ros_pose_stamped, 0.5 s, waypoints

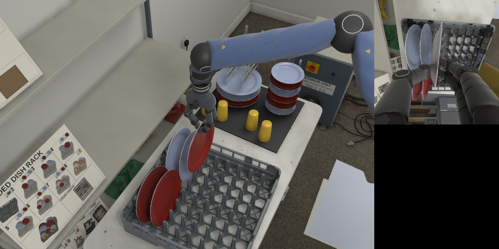R 875 -143 1087, -7 6 -100, -93 -36 5, 0, tips 0 -11 175, 15 9 178, -15 7 178. Base. Camera 168 545 2219, 50 -43 -75, -67 -75 -1
pose: {position: {x: 0.8749, y: -0.1430, z: 1.0869}, orientation: {x: -0.824, y: 0.565, z: 0.046, w: 0.002}}
gripper: {position: 0.0000}
thumb: {thumb_x: 0.0000, thumb_y: -0.0115, thumb_z: 0.1748}
index: {index_x: 0.0152, index_y: 0.0088, index_z: 0.1776}
middle: {middle_x: -0.0152, middle_y: 0.0075, middle_z: 0.1780}
base: {forward: 0.0000, left: 0.0000, turn_left: 0.000}

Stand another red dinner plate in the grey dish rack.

pose: {position: {x: 0.8732, y: -0.1444, z: 1.0611}, orientation: {x: -0.833, y: 0.551, z: 0.055, w: -0.007}}
gripper: {position: 0.0004}
thumb: {thumb_x: 0.0000, thumb_y: 0.0087, thumb_z: 0.1648}
index: {index_x: 0.0152, index_y: -0.0107, index_z: 0.1677}
middle: {middle_x: -0.0152, middle_y: -0.0148, middle_z: 0.1661}
base: {forward: 0.0000, left: 0.0000, turn_left: 0.001}
